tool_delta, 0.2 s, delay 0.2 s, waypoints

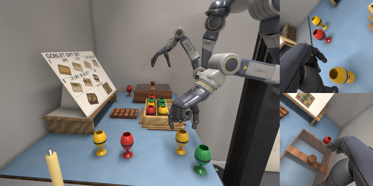R 149 111 986, 0 100 0, -100 0 9, 96, tips 15 -12 123, 21 106 124, 4 106 125, -13 107 122, -28 104 102. L 148 254 420, 1 99 -14, 100 0 3, 40, tips 15 -9 125, 15 -84 126, 7 -44 74, -10 -40 66, -22 -39 60. Base. Camera 364, 0 30 95, 100 1 0

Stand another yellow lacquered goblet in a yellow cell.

R499500500t500500500 L506499540500500500492t500495500i500506500m500500500r500500500l500500500 B500500500
